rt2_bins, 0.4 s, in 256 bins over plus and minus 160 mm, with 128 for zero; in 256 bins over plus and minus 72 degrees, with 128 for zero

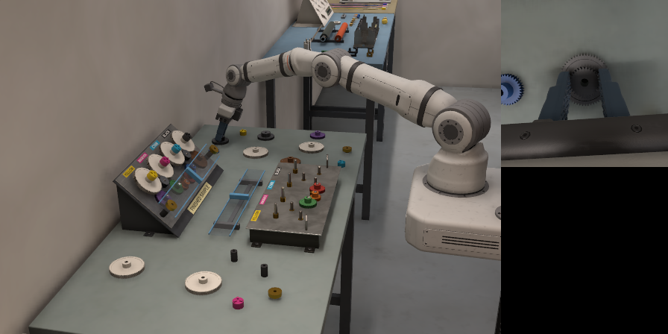R 819 -317 25, 34 2 -94, 5 -100 0, 29. Base. Camera 105 1619 823, 28 -87 -41, -96 -29 -3

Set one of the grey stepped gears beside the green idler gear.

0 127 129 141 128 128 127 255 128 128 128
